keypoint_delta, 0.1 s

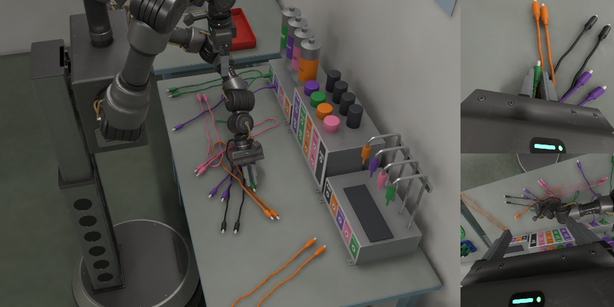R -34 913 1308, 0 100 0, -22 0 97, 110. L 67 1399 1269, 19 79 -59, -95 0 -31, 15. Base. Camera 1420, 0 70 71, 100 1 0

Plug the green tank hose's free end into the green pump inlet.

R500500500 L500500500486501495515501504 B500500500
